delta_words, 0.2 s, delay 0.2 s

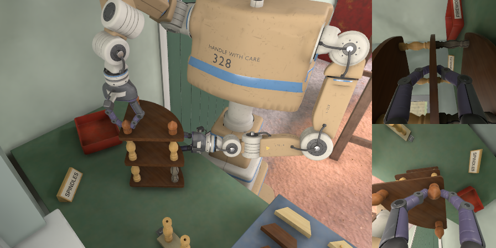R -174 510 588, 1 100 0, -98 1 19, 21, tips 0 -18 145, 0 19 146. L -76 665 676, -100 -1 10, -1 100 -1, 6, tips 0 11 145, 0 -11 146. Base. Camera 802, 0 66 75, 100 0 0

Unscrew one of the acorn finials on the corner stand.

R right 0 ccw 30 close 14t500522490i500467483 L right 0 close 6t500478488i500532481 B500500500
